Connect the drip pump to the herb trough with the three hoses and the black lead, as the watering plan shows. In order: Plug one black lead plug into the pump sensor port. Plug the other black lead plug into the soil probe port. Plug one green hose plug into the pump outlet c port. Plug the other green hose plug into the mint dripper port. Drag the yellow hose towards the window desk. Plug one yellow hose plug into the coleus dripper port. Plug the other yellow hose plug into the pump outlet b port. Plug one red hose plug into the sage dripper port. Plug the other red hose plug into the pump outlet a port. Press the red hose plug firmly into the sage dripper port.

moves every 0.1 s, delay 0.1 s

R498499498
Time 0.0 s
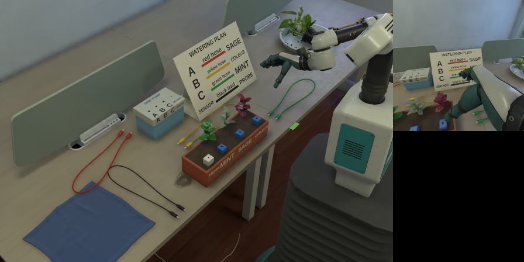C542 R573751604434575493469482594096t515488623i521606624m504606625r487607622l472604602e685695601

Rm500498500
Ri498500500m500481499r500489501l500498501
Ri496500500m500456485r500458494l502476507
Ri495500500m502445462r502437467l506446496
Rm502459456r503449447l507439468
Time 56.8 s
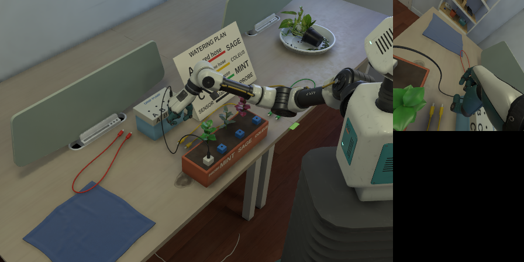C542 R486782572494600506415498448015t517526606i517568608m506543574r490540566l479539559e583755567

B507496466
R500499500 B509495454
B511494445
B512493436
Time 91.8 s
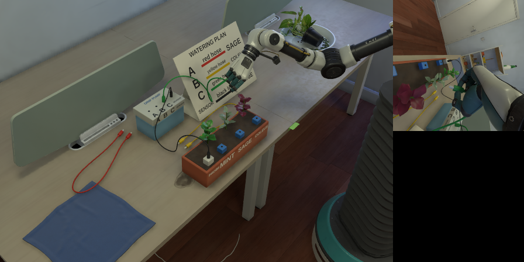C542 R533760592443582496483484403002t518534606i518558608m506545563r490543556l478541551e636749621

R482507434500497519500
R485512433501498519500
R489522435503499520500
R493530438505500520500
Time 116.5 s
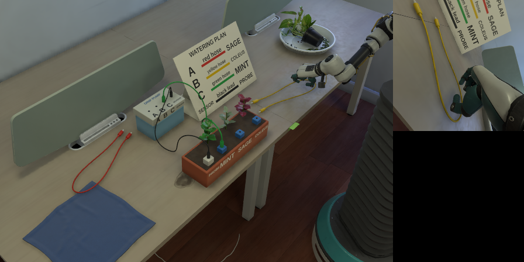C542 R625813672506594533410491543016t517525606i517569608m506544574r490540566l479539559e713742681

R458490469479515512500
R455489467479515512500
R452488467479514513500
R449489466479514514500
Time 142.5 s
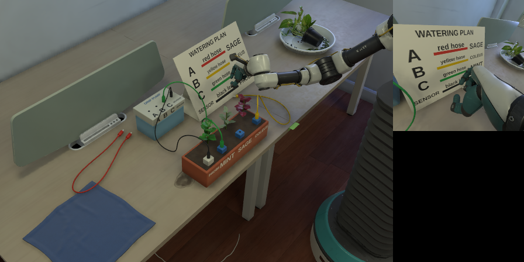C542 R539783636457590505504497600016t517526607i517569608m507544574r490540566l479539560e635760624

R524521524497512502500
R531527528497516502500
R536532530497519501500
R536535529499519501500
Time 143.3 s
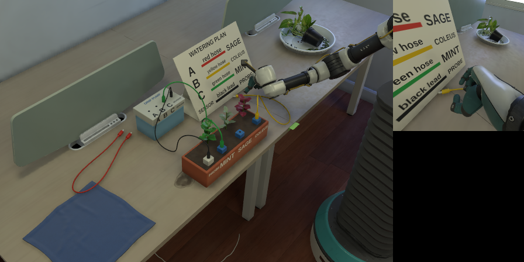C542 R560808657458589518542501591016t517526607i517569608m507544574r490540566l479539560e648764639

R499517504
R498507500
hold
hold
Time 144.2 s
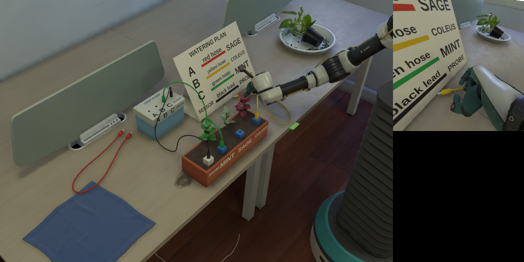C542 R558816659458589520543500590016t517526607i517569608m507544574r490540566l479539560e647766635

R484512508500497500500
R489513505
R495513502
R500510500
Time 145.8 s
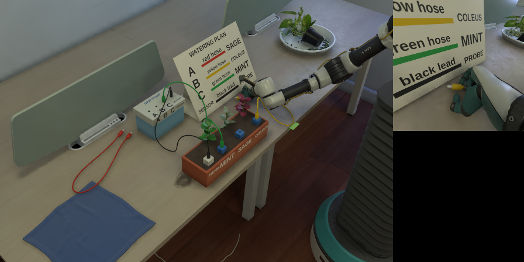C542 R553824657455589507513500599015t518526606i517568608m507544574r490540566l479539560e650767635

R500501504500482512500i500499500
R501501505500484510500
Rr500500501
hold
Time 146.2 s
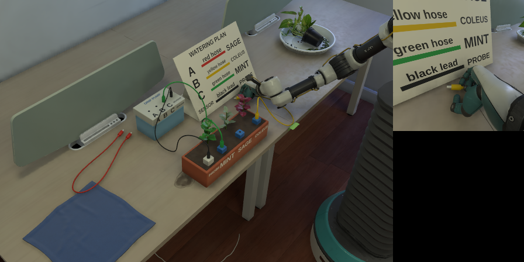C542 R552824657445584498496500600016t517525606i517568608m507544574r490539564l479539560e657767643

Rr500501502l500501500
Rr500501502
R500503501499499501500
Rr500501503
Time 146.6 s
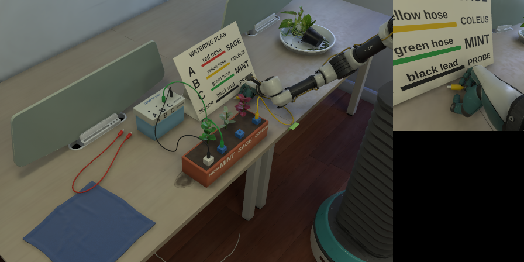C542 R552824657445584498496499600016t517525606i517568608m507544574r491539564l479539559e657767643

hold
R501503501r499502503l500500501
hold
R501502501
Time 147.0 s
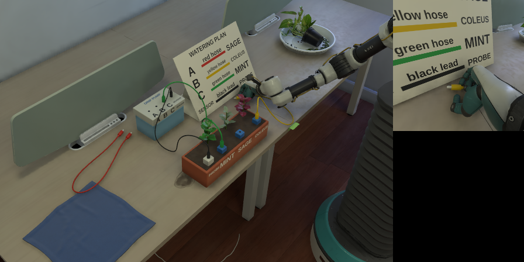C542 R552824657445584498496500600016t517525606i517568608m507544574r490539565l479539560e657767643

R501499501r499503503
R500496502
R499497501r500502503
R497498500
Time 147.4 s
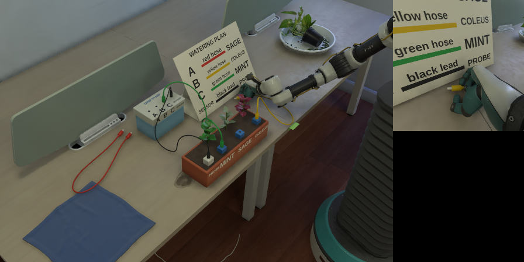C542 R552823658445584498496500600016t517525606i517568608m507544574r489541567l479539560e658767644

R498501499
R499503499
hold
hold
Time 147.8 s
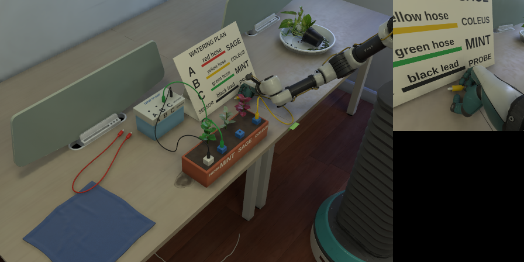C542 R551823658445583498495500600016t517525606i517568608m507544574r490541568l479539560e657767644

Ri500501500r500501500l500500499
Rr500500499
hold
hold
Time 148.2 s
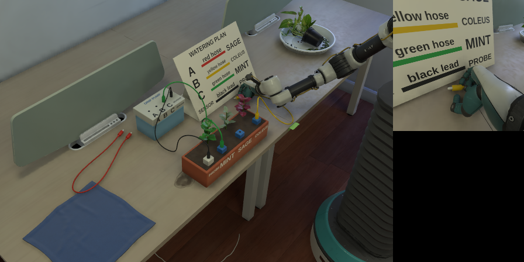C542 R551823658445584498495500600016t517525606i517569608m507544574r490542568l478539559e657767643

R500502499i500499500r500499499
hold
hold
Rr501499499
R500500498r501499498
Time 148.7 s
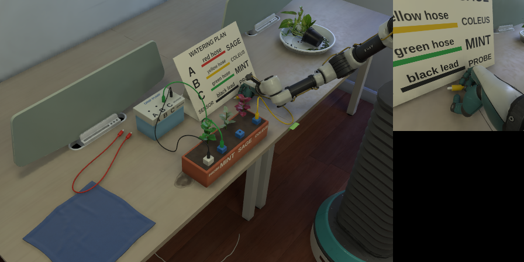C542 R551824658445584498495500600016t517525606i517568608m507544574r490541567l478539559e657767644

R500495498
R501493498
R500494498
R499497498
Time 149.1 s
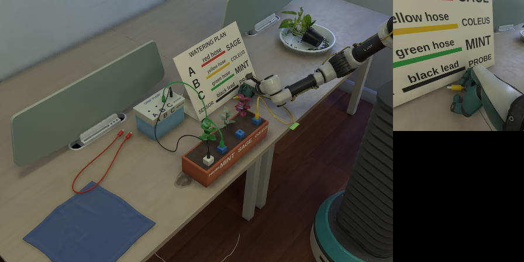C542 R551823658445583497495500600016t517525606i517568608m507544574r491540565l478539559e657766645

R498498497r499500501
R499500497
R500503498
R501505499
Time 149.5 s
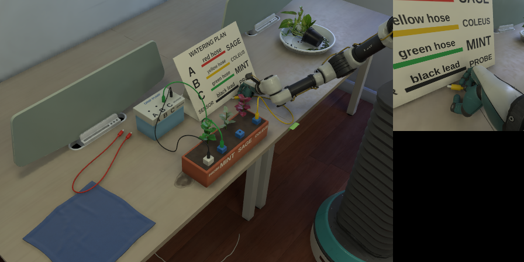C542 R551822657445583497495500600016t517525606i517568608m507544574r490540566l478539559e657767644

hold
hold
Rt501505500i501495500
hold
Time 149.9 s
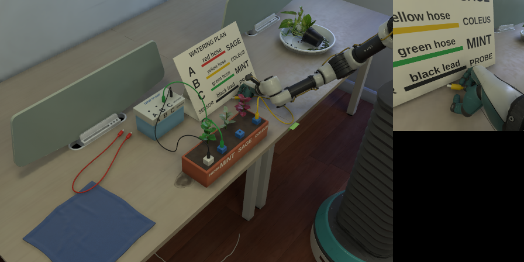C542 R551823657445583497495500600016t517525606i517568608m507544574r490540566l479539559e657767643

Ri500501500
Rt500502500i499503500
hold
Rt500502500
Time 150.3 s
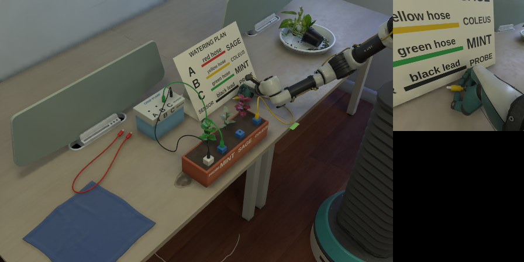C542 R551823657445583497495500600010t518530606i517567608m507544574r490540566l479539559e657767643

Rt500503500
hold
Rt500502500
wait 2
Rt500501500
Rt500498499i500498499
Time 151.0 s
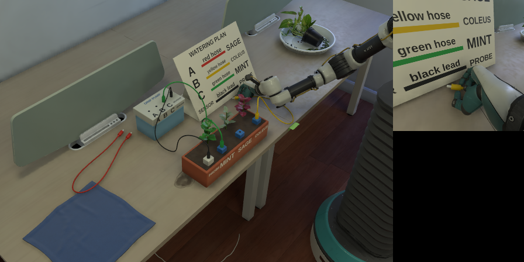C542 R551823657445584497495500600007t518534606i517568608m507544574r490540566l479539559e657767643

Rt500502498i501493498m500500498r500501498l500500499
Rt500501500i501495500m500500501r500501500l500500501
Ri500496501
Rt500499501i500502501r500500501
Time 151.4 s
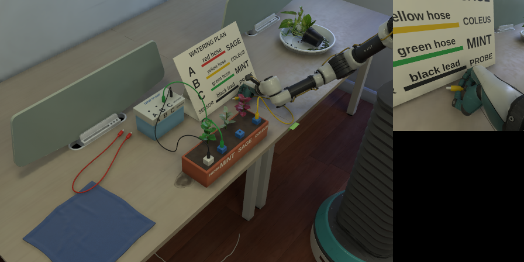C542 R551823657445584497495500600004t518535605i518563607m507544573r490540565l478539559e657767643

Rt501502499i501495498m500500499r500500499l500500499
Rt501508496i502490495m500500497r500500497l501500497
Rt501512493i502486493
Rm500500497r500500497l501501497
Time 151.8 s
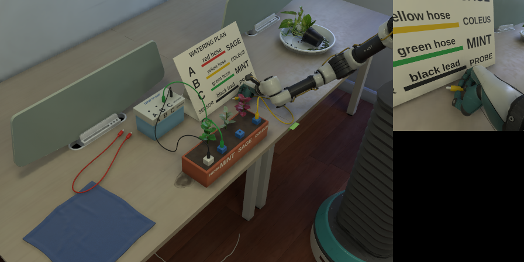C542 R551823657445584497495500600003t518535606i518561607m507544573r490540564l479539558e657767643

Rm500500497r500500497
Rt501512494m500500497l500500498
Ri503487494m500500497r500500497l500500498
Rt501512493m500500497l500500498
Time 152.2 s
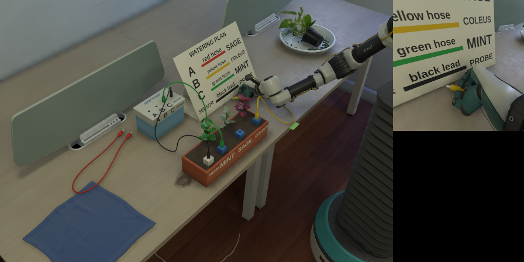C542 R551824657445584497495500600002t518536606i518561607m507544569r490540561l479540555e657767643

hold
Rt500513493m500500497r500501498l500501498
hold
hold
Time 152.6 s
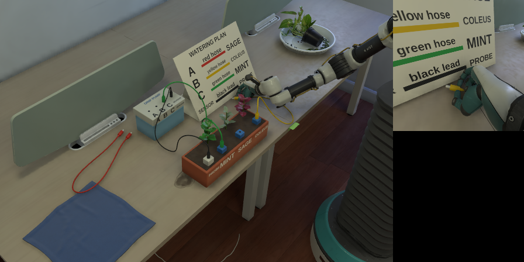C542 R551824657445583497495500600002t519536606i521560608m507544566r490540559l479540553e657767643

R500495499i500487492m500501498r500501499l500501499
R500489499
R501476499
R503466497t501513492r499501499
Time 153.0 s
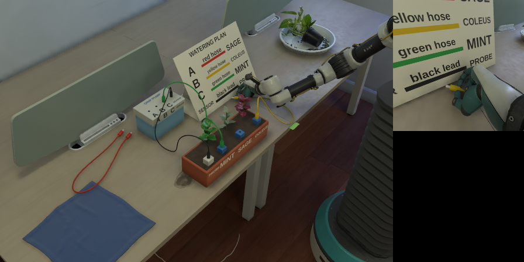C542 R550822657445583497495500600002t518536606i521560608m507545563r490541557l479542552e657766644

R503469497
hold
hold
hold
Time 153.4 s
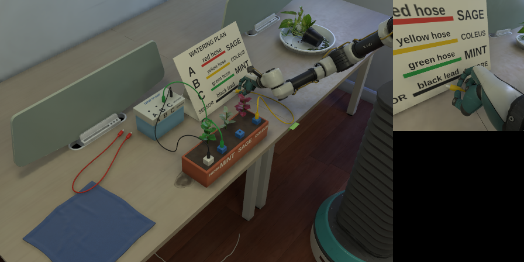C542 R551813656444583497495500600002t519536606i521560608m507545563r490542556l478542551e658763650

hold
R499492496503498498500
R497485492505495495500
R495477488508492492500
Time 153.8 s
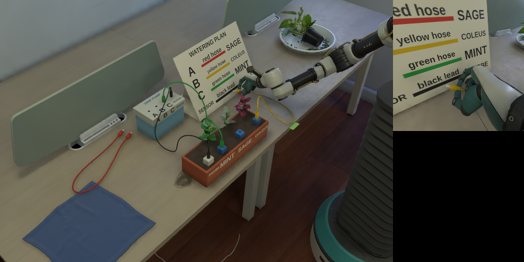C542 R551812656445584498495499600002t519536606i521560608m507545563r490542556l478542551e657763649

R496472487511491489500
R497464486513489487500
R499459485514488484500
R500456485514487483500
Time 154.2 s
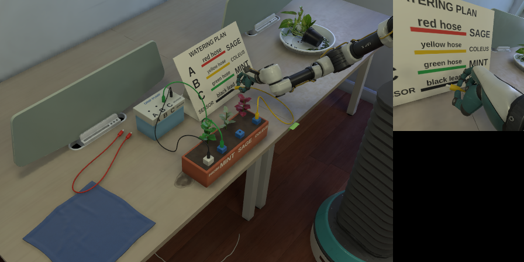C542 R550802652457590503482488598002t518536606i521560608m507545563r490542556l478542551e653762647

R501455484513486483500
R502454484513486483500
R502454484513486482500
R502453483513485482500
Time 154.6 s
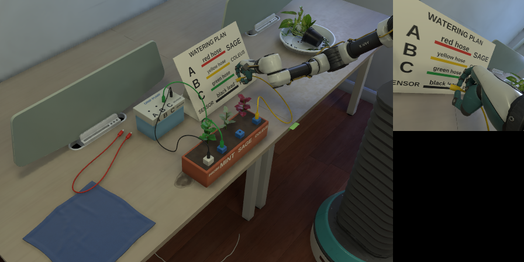C542 R551786646477596514460477589002t518536606i521560608m507545563r490542556l478542551e647760645

R502453483512484483500
R504453484512484483500
R506453485511485483500
R508458488509487484500
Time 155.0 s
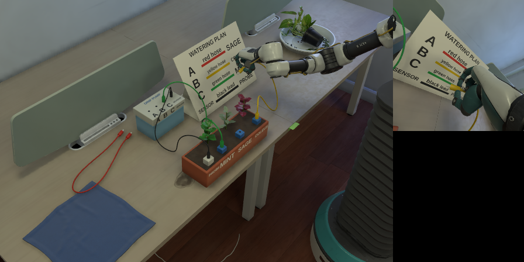C542 R552768641495596527438476574002t519536606i521560608m507545563r490542556l478542551e639758638

R509467491507490487500
R507481495504494492500
hold
hold
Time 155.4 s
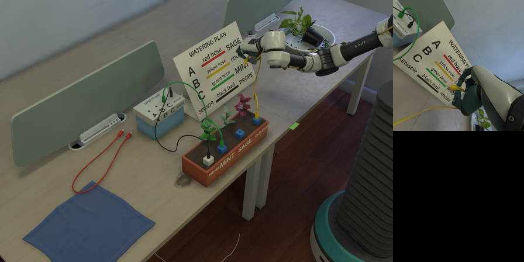C542 R555755637508593537424481562002t518536606i521560608m507545563r490542556l478542551e633755632

hold
hold
hold
B502501500
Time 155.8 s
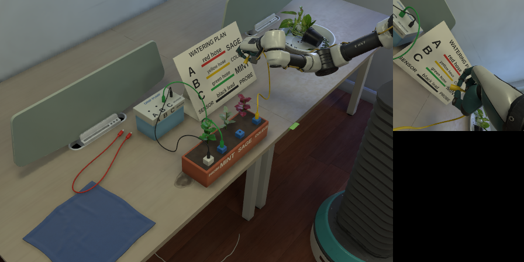C542 R555755637508593537424482562002t519536606i521560608m507545563r490542556l478542551e633755632

B506502498
B512503495
B519505492
B524506490
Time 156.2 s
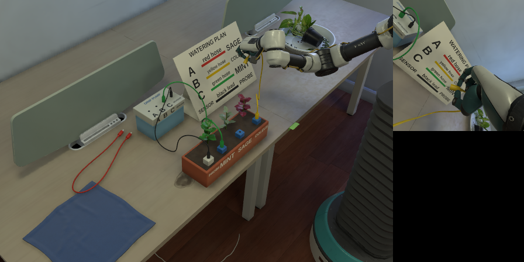C542 R554755637508593537424482563002t518536606i521560608m507545563r490542556l478542551e632755630

B530508488
B534509486
B539510484
B544511482
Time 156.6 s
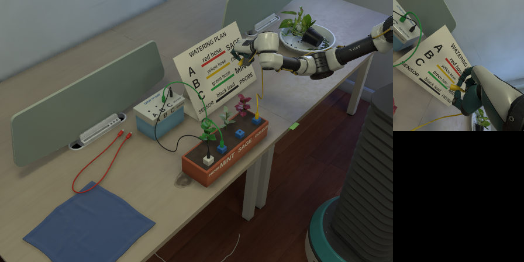C542 R548755633509593537426482565002t518536606i521560608m507545563r490542556l478542551e626755624

B547512481
B549513480
B551513479
B553513478
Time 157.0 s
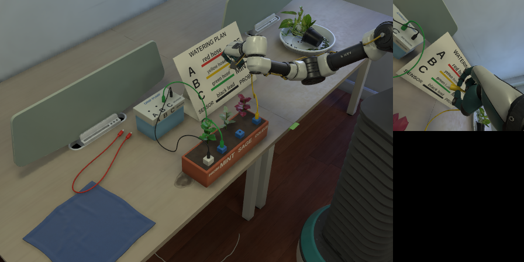C542 R538755628511593536430482569002t518536606i521560608m507545563r490542556l478542551e615755615

B554514478
B554514478
B553513478
B552513479
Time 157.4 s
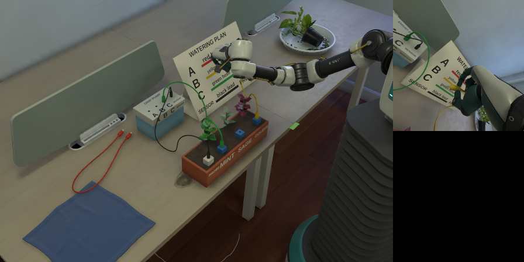C542 R526755623514593535434482573002t518536606i521560608m507545563r490542556l478542551e603755605

B549513480
B547512481
B544511482
B540510484
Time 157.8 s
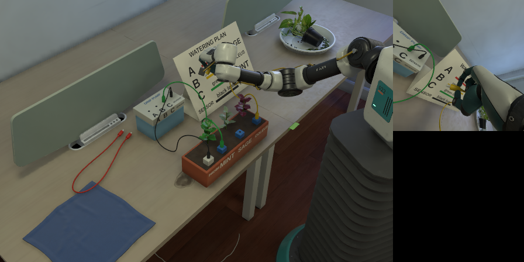C542 R515755618516593534439482577002t518536606i521560608m507545563r490542556l478542551e590755596

B535509485
B530508487
B524506490
B518505493
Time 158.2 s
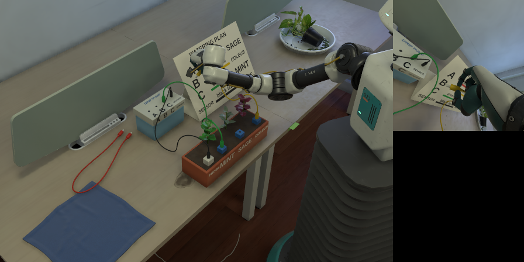C542 R507755616517592534442482580002t518536606i521560608m507545563r490542556l478542551e581755591

B512503495
B506502497
B504502498
B506504497
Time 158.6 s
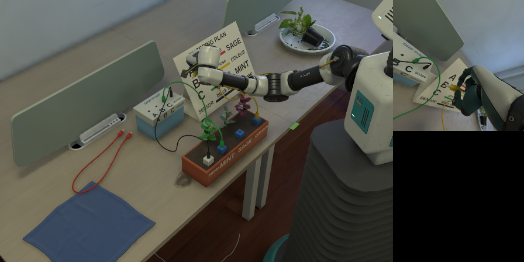C542 R504755615518593533444482581002t518536606i521560608m507545563r490542556l478542551e578755589

B512507494
B520512491
B527516489
B532519486
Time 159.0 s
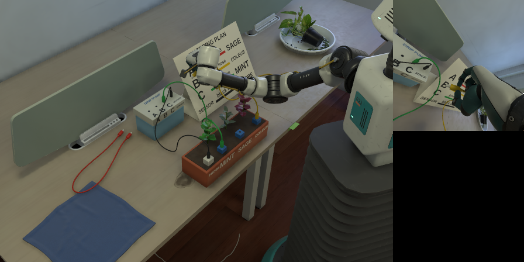C542 R503755614518593533445482581002t518536606i521560608m507545563r490542556l478542551e575755585

B537522483
B542525481
B546527479
B548528478
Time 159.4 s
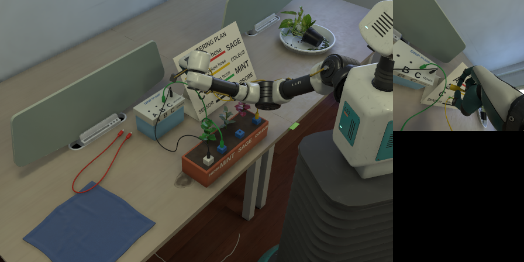C542 R496755607520593532449482584002t518536606i521560608m507545563r490542556l478542551e567755575

B551530477
B552531477
B553531476
B553531476
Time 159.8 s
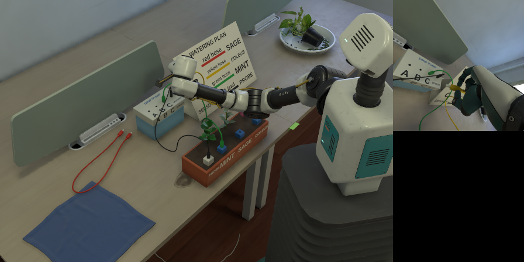C542 R486755599522593531454482587002t518536606i521560608m507545563r490542556l478542551e555755563

B551530477
B549529478
B546527479
B542525481
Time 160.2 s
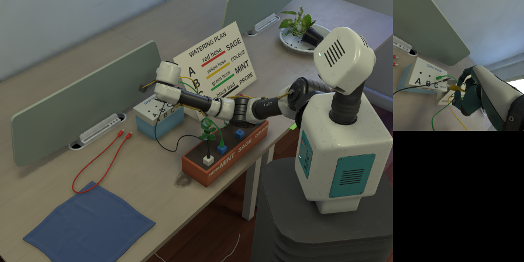C542 R475755591524593529460482590002t518536606i521560608m507545563r490542556l478542551e543755551

B537522483
B532519485
B526515488
B520512491
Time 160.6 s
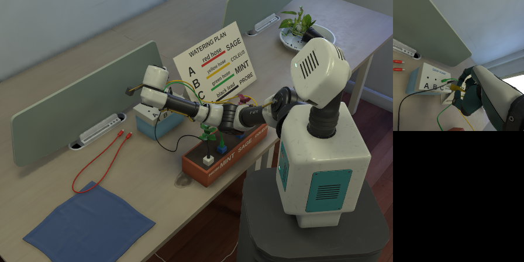C542 R467755586525592528465482592002t518536606i521560608m507545563r490542556l478542551e533755543

B513508494
B506504497
hold
hold
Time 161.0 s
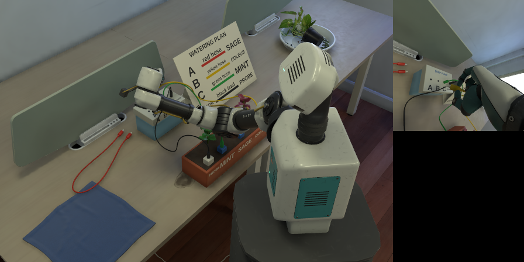C542 R464755584526592528467482592002t518536606i521560608m507545563r490542556l478542551e529755540

hold
hold
R499501508503500497500
R499504519506500493500
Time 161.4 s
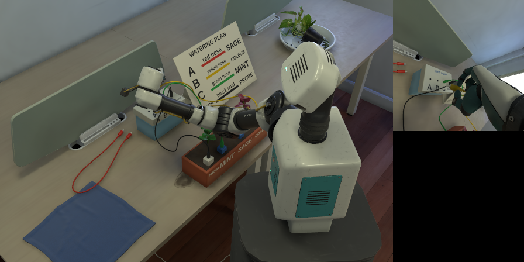C542 R465755584526593528467482592002t518536606i521560608m507545563r490542556l478542551e528755539

R499507530509499487500
R498509534510497483500
R491515531509494478500
R484522524508491475500
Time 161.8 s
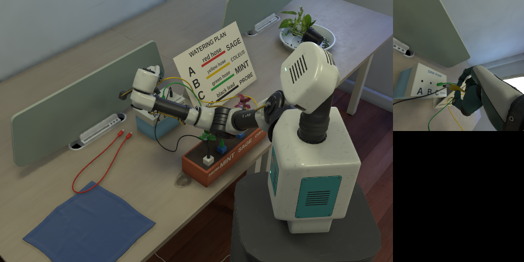C542 R464758595539584537462478590002t518536606i521560608m507545563r490542556l478542551e526754538

R481528513508488473500
R484529507509488474500
R495527508510490478500
R506524513511493481500
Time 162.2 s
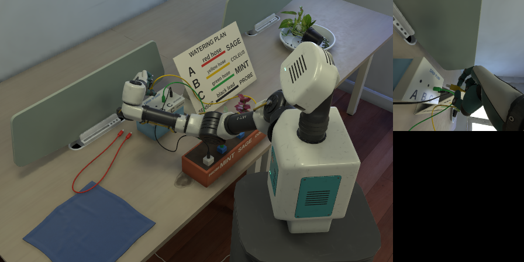C542 R458767603559563551444486582002t518536606i521560608m507545563r490542556l478542551e517754530

R513523514510496487500
R512522511507498492500
R508518505
R505512501502500499500
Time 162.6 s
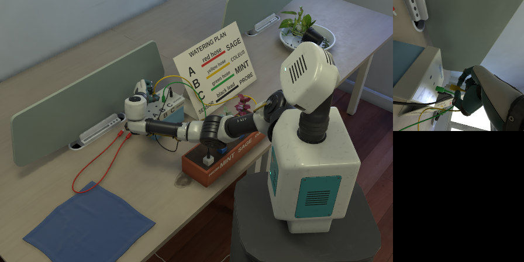C542 R461776608566543561437488577002t518536606i521560608m507545563r490542556l478542551e518756528

R502506499
hold
hold
hold
